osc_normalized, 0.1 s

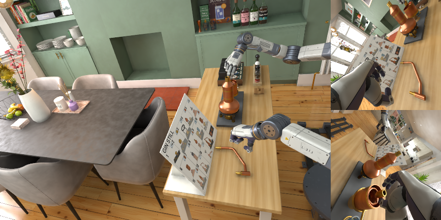R 651 -248 208, 31 9 -95, 26 95 17, 33, tips 15 22 124, 24 70 125, 7 71 125, -10 40 62, -22 40 55. L 583 297 182, 26 6 -96, -73 66 -16, 21, tips 17 -21 106, 17 -71 107, 6 -44 74, -10 -40 66, -21 -39 59. Base. Camera 542 976 899, 36 -74 -58, -93 -29 -21

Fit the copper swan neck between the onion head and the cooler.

[-0.057, -0.058, 0.068, 0.000, -0.002, -0.028, 0.29, 0.000, 0.000, 0.000, 0.000, 0.000, 0.000, 0.000, 0.000, 0.000, 0.000, 0.000, 0.000, 0.000, 0.000, 0.000, -0.004, -0.023, -0.045, -0.016, 0.015, 0.102, 0.62, 0.000, 0.000, 0.000, 0.009, 0.024, -0.002, 0.000, 0.000, 0.000, 0.000, 0.000, 0.000, 0.000, 0.000, 0.000, 0.000, 0.000, 0.000]
